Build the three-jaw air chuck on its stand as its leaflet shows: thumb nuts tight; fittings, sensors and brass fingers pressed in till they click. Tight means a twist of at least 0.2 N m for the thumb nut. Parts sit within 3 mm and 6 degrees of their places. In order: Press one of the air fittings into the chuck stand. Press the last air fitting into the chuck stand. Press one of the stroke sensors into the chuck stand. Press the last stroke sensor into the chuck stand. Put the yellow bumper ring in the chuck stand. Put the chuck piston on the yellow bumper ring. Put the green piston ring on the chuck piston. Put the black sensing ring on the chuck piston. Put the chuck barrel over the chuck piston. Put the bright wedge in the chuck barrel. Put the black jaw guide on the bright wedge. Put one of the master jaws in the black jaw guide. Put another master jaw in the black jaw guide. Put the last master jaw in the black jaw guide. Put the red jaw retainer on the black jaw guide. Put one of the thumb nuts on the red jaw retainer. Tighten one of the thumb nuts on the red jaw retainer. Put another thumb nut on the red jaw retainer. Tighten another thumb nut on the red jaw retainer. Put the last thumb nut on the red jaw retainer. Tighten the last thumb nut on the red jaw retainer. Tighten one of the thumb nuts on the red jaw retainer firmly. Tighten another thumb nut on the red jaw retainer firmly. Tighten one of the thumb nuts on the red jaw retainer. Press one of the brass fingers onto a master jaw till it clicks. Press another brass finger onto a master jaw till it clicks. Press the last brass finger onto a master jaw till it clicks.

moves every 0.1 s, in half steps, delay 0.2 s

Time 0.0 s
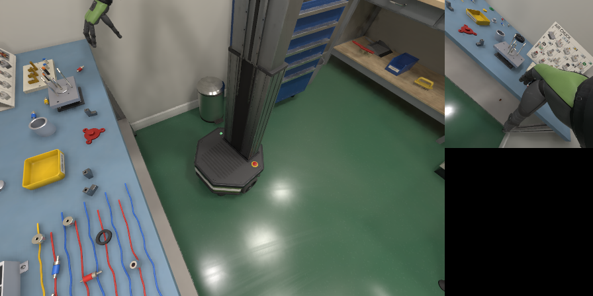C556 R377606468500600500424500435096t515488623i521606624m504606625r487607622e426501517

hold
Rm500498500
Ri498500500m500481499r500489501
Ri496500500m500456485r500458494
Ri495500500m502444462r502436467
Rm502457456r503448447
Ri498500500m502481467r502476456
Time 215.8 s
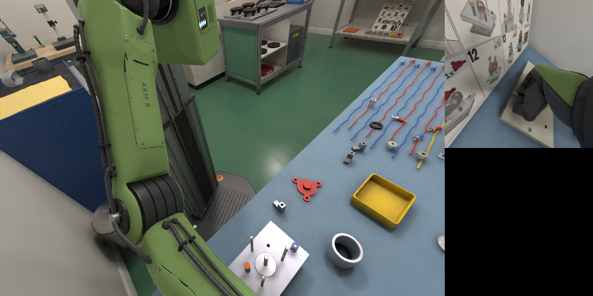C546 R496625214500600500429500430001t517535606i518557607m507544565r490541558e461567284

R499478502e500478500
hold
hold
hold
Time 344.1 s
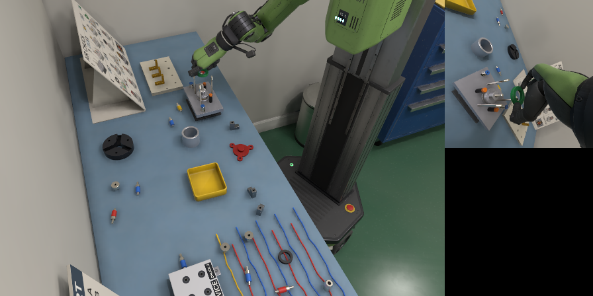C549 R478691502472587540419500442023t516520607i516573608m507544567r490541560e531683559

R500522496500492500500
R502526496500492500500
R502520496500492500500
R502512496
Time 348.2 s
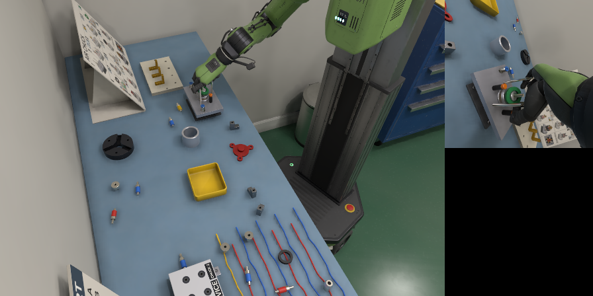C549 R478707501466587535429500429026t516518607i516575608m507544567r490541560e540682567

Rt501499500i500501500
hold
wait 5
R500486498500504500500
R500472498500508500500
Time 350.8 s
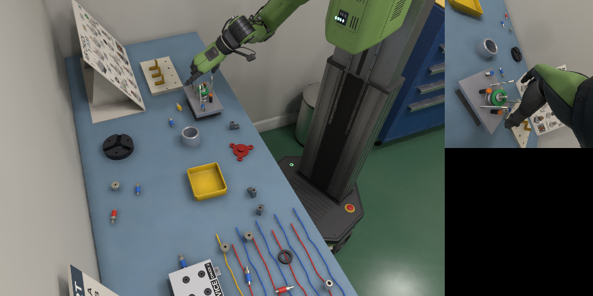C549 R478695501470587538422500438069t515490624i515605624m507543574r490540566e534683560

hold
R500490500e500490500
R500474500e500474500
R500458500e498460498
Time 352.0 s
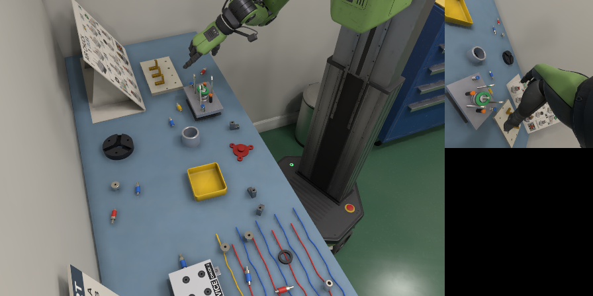C549 R478677501470587538422500438071t515488623i515604624m507543574r490540566e534666560

hold
hold
R492484504500504504500t500501500i500498500
R480474510498508508500t500504501i500495501
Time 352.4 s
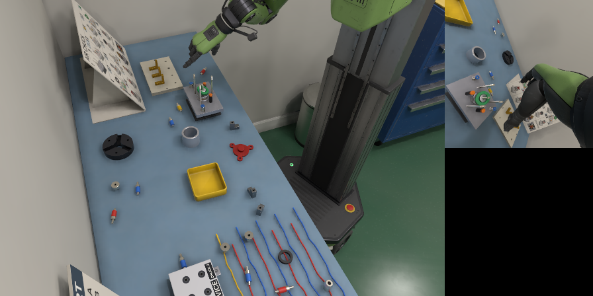C549 R478677501470587538422500438071t515488623i515604624m507543574r490540566e534665560

R460482518496506514500t500508501i500495501
R444496526494500520500t500508501i500498500
R440504526492492522500t500507500i500501499
R446508522490486518500t499505500
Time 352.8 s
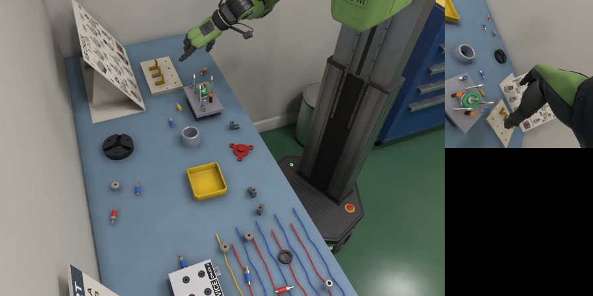C549 R472673503465586537420493441061t516494624i515595627m507543574r490540566e530661564

R456510512488482512500t499505500
R466512504488478508500t500506500i500504498
R476514498488474500500t500505500i500505498
R484516494488472494500t500505500i500509498
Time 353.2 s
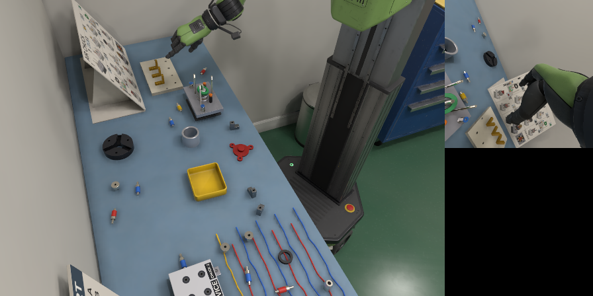C549 R460675507451583527428479434052t515501624i515593627m507543574r490540566e523642580

R494520490490472488500t500505500
R504522488492472484500t500505500
R512522486492474480500t500505500
R518522486494476476500t500504500
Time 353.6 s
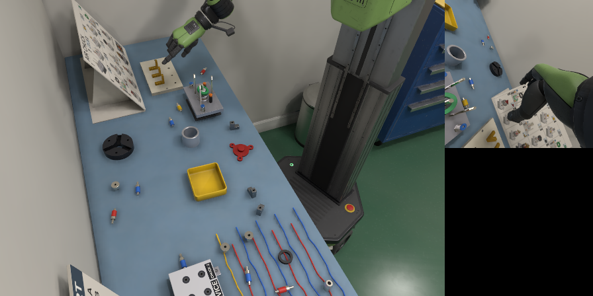C549 R458680505453588508443477421049t515508624i515600625m507543574r490540566e512614587

R524524488496476474500t500504500
R528524488498478474500t500504500
R530522490500480472500
R532520492502484472500t500503500
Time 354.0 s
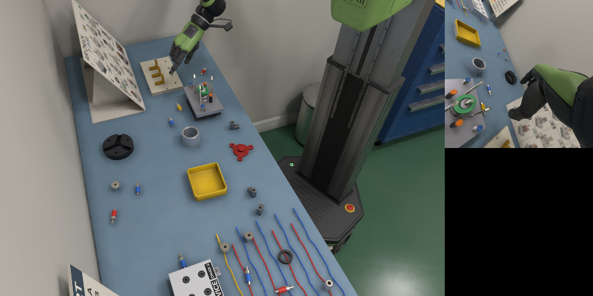C549 R463685502469595499454484413045t515512624i515601625m507543574r490540566e503599581

R530518494502486474500
R528516496504488476500t500502500
R526512498504490478500t500502500
R522510498504492482500
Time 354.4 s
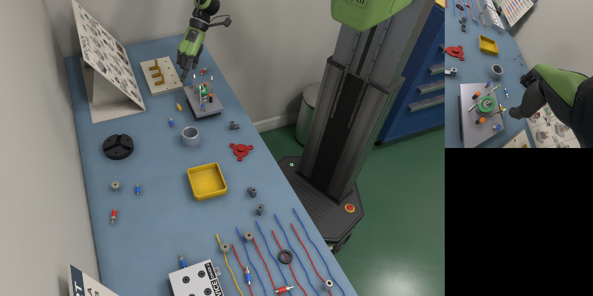C549 R471689501488599498462493408042t515515624i515601625m507543574r490540566e496590573

R518508498502494486500
R514506500502496488500t500497500
R508502500t500501500i500496501m500500499r500500499
R502500500t499500500i500498500m499500500r500500501
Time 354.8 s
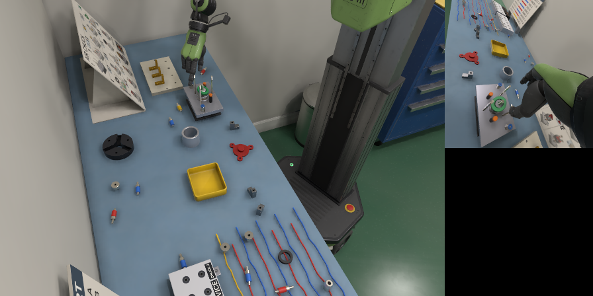C549 R475691500498600499465499406041t515516624i515601625m507543574r490540566e494587569

Rt500502500i500497500
Ri500501499r500500501
hold
Rt500501500
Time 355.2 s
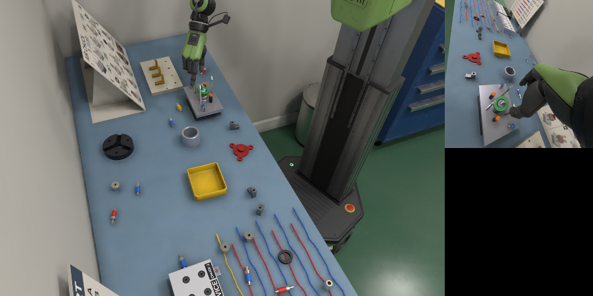C549 R475691500500600500466500406037t515516624i516594627m506543574r490540566e493586568

Rt500501500
Rt500499500i500506499
Rt500503500i499501500m501500498r500500498
Rt500502500i499503498m501500500r500500499
hold
Rt500502500i500500499m500500501r500500501
Ri500497500
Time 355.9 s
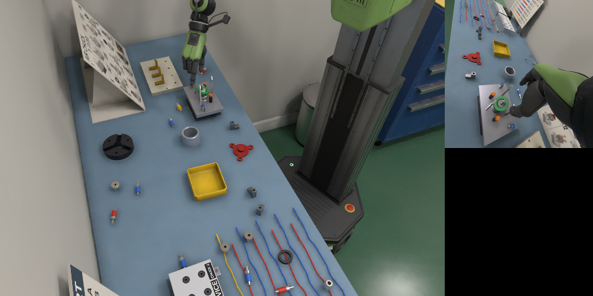C549 R475691501500600500466500406035t515519624i515595626m507543573r490540565e493586568

Ri500495500
Rt500501500
Rt500501500i500496500
Ri500496500
Rt500496500i500495500
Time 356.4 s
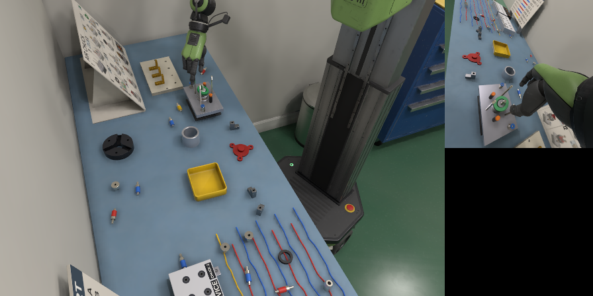C549 R475691500500600500466500406031t515521624i515591625m506543574r490540566e493586568

Ri500496500
Ri500496500
Ri500495500
Rt500499500
Rt500499500i500495500
Ri500495500
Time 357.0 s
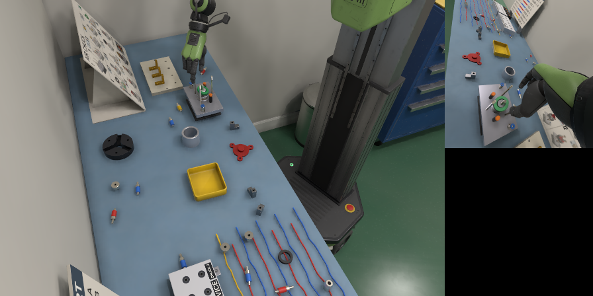C549 R475691500500600500466500406032t515517624i515584625m506543574r490540566e493586568

Rt500499500i500495500
Ri500495500
Ri500495500
Ri500495500
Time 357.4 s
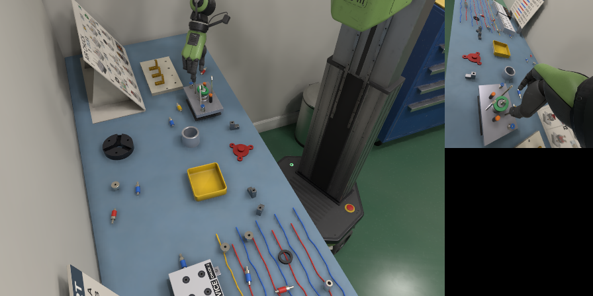C549 R475691500500600500466500406030t515516624i515578625m506543574r490540566e493586568

Ri500494500
Ri500494500
Ri500494500
Ri500494500
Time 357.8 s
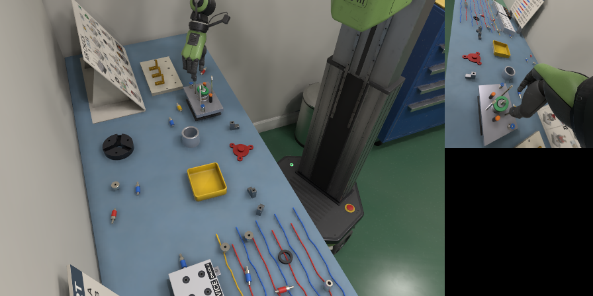C549 R475691500500600500466500406027t515516624i515572626m506543574r490540566e493586568

Ri500494500
Ri500494500
Ri500494500
Ri501494500
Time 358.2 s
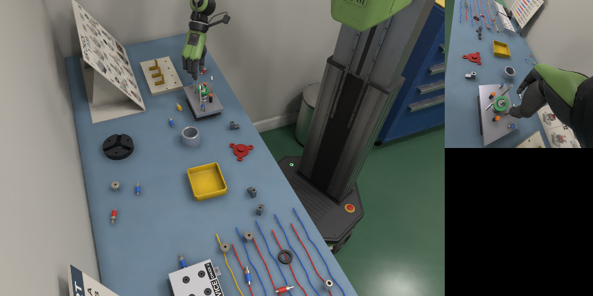C549 R475691500500600500466500406024t515516624i515565626m506543574r490540566e493586568

Ri501494500
Ri501494500
Ri501494500
Ri501494499
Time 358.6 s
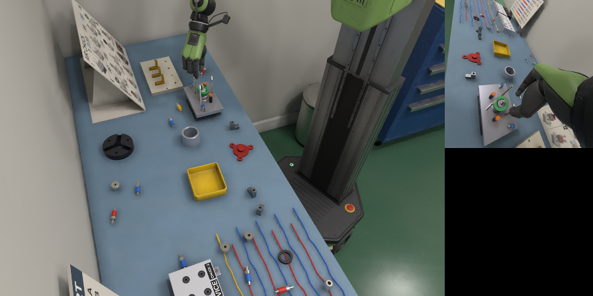C549 R475691500500600500466500406020t515516624i516558626m506543574r490540566e493586568

Rt500508499i500495498r500500499
Rt500507500i500497499r501500500
Rt500507500r501500500
Rt500505501r500500501
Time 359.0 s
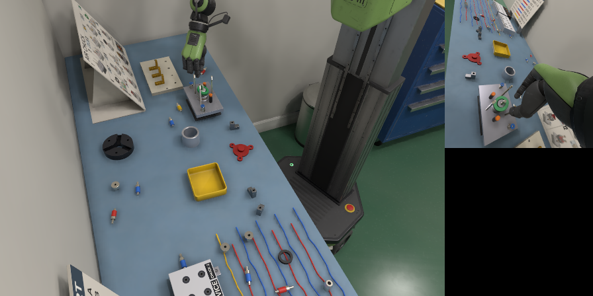C549 R475691500500600500466500406015t515517624i517551625m506543574r490540566e493586568

Rt500506500
Rt500507500r499500500
Rt500508500
Rt500507500
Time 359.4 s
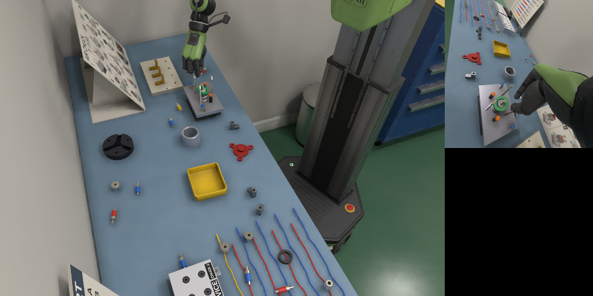C549 R475691500500600500466500406007t515525625i517550625m506543574r490540566e493586568

Rt500506500
Rt500506500
R500500500500498500500t500506500
Rt500506500
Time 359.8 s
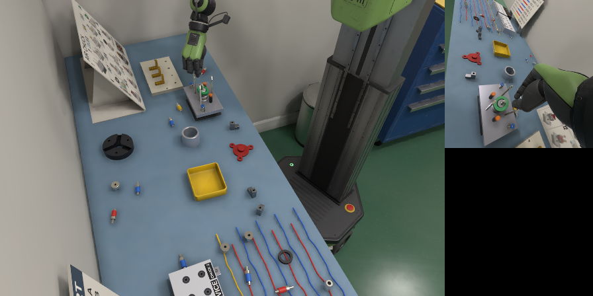C549 R475691500500600500466500406000t515534625i517550625m506543574r490540566e493586568

Rt500506499
R500500500t500504499i500498500
Rt500505498i501495499m500500498r500500498
Rm500500497r500500497
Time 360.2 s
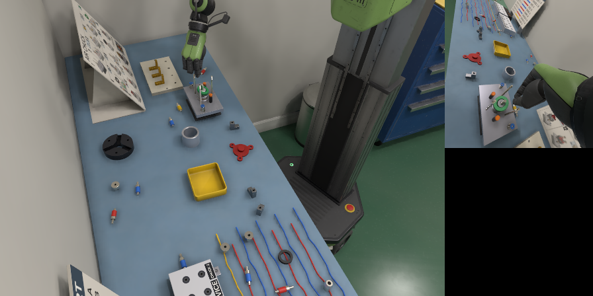C549 R475691501500600500467500406000t515539625i517552625m506543574r490540566e493586568

Rt500505498m500500497
R500506500m500500497r500500497
R500520500m500500497e500520500
R500536500t501506499r500501498e500536500
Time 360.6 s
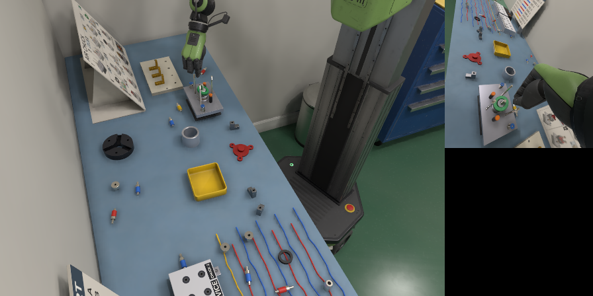C549 R475692501500600500467500406000t515539624i517550625m506543571r490540563e493586568

R500546498e500542500
R500546498e500544498
R500534498t500505498i500498499e500534498
R500516498m500500501r500500501e500518500
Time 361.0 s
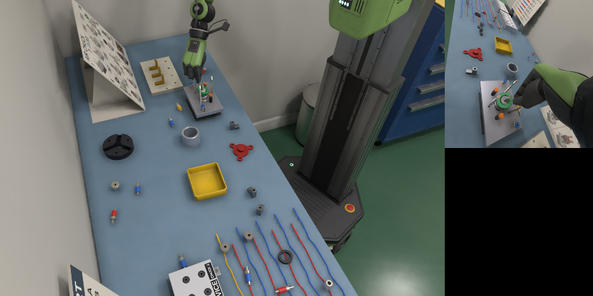C549 R475701501500600500467500406000t515539625i517550625m506543568r490541561e493595568

Rt500504499i500499500m500500502r500499502
Rt500504499i500501500m500500503r500499503
Rm500500503
hold
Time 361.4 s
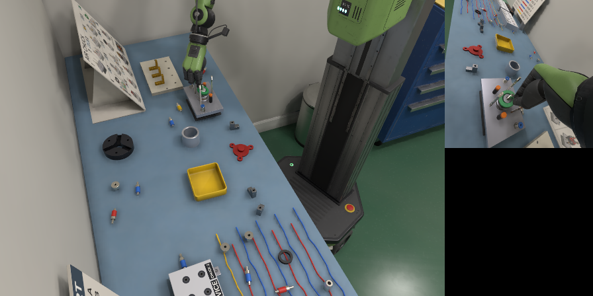C549 R475703500500600500467500406000t515538625i517550625m506543570r490541562e493597568

Rt500503499i500501500m500500502r500500501
hold
Rr500500501
hold
Rt500504499
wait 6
Ri500502500
hold
Rt500503499
hold
hold
Rt500504499
hold
hold
hold
hold
Rt500503499
hold
hold
Rt500504499
hold
hold
hold
Rt500503499
hold
hold
Rt500504499
hold
hold
hold
Rt500503499
hold
hold
hold
Rt500504499
hold
hold
hold
hold
Ri500502500
hold
hold
hold
Rt500503499
hold
hold
R500502498504502498500
R500504498512502496500t500504499m500500499
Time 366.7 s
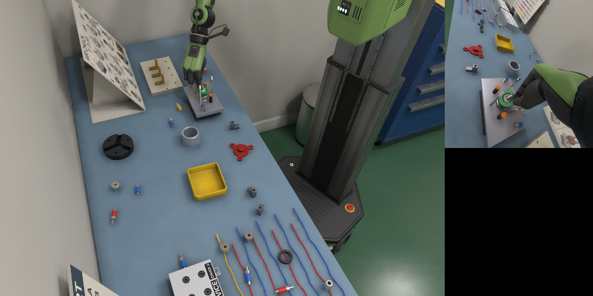C549 R475703501500600500467500406000t514538625i518550625m506543573r490540565e493597568

R498506496516500496500r500500499
R496506496514500498500
R498506496510502498500
R498504498508502498500
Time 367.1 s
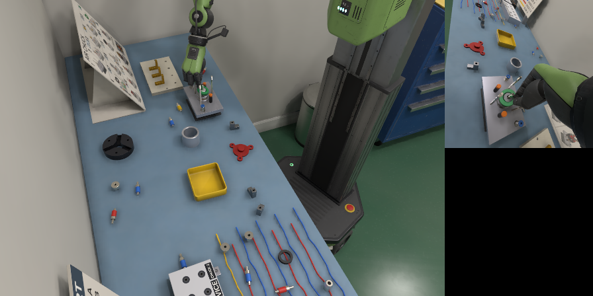C549 R475704501502600508466508406000t514538625i518550625m506543572r490540565e490593561

R496504500
R494504500504500500500
R496504500506500500500t500503499
R498504498508500500500i500502500
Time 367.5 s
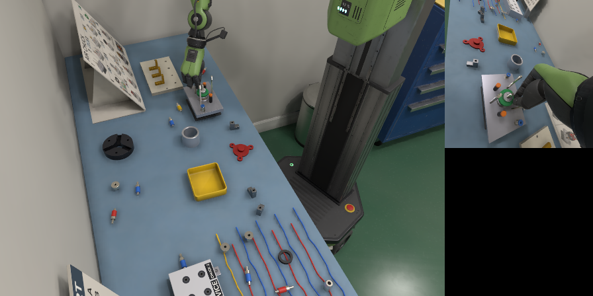C549 R474705500504599513465513407000t514538625i518550625m506543572r490540564e487591554

hold
hold
Rt500504499
R500500502
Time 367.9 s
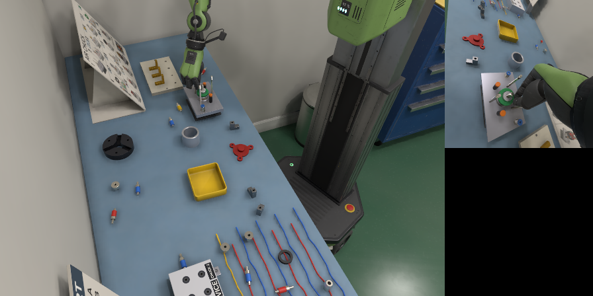C549 R474705500504599517465517408000t514538625i518550625m506543572r490540564e486589549

hold
hold
R500500498
hold
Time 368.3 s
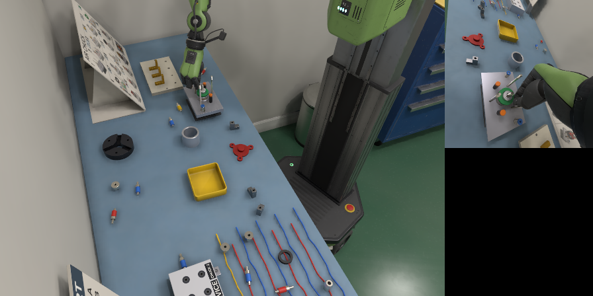C549 R474705501504599517465517408000t514538625i518550625m506543572r490540564e486589549

Rt500503499
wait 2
R500496500496500500500
R500490500490500502500
R500490500490500504500t500504499
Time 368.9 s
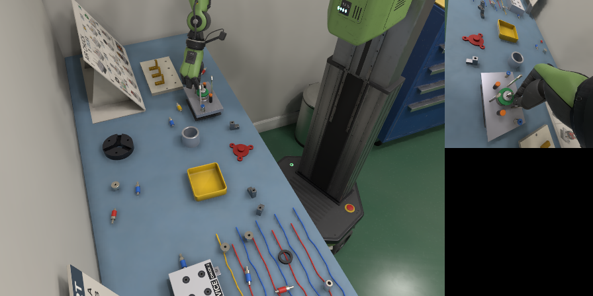C549 R474705501504599516465517408000t514538625i518550625m506543572r490540564e486589549

hold
hold
hold
hold
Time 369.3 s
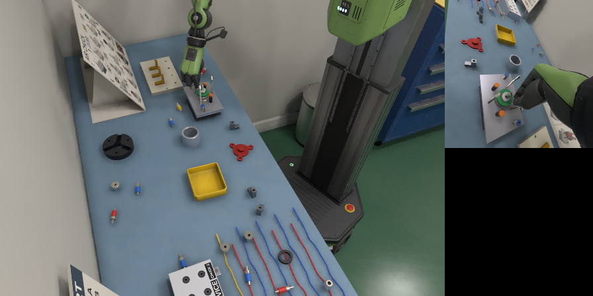C549 R473704501502599511465511407000t514538625i518550625m506543572r490540564e488591555

hold
hold
hold
hold
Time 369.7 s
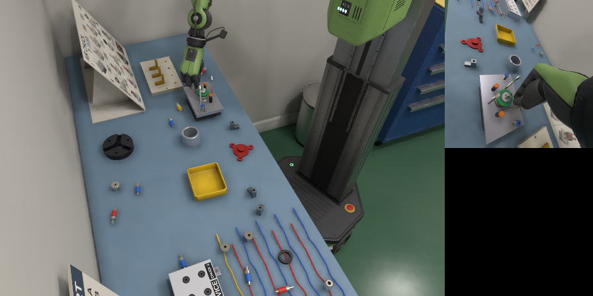C549 R473704500502599511465511407000t514538625i518550625m506543572r490540564e488591555

hold
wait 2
Rt500503499
hold
hold
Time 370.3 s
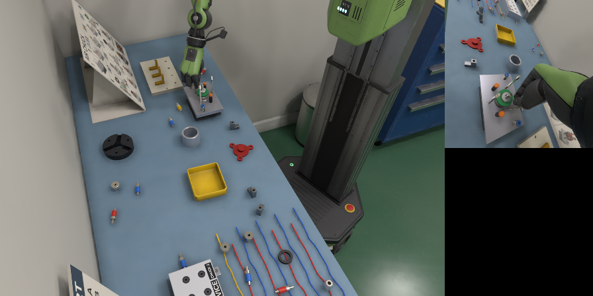C549 R473704500502599511465511407000t514538624i518549625m506543572r490540564e488591555

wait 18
Ri500501500
hold
hold
Rt501504498
hold
Rm500500499
Rt500506498i500500499m500500498r500500499
Rm500500498r500501498
R502492500m500500498r500501497e500492500
R502478500t501505499m500501498e500478500
R500462500i501501500e500464502
R500454500e500458502
R502454502i500501500e500456502
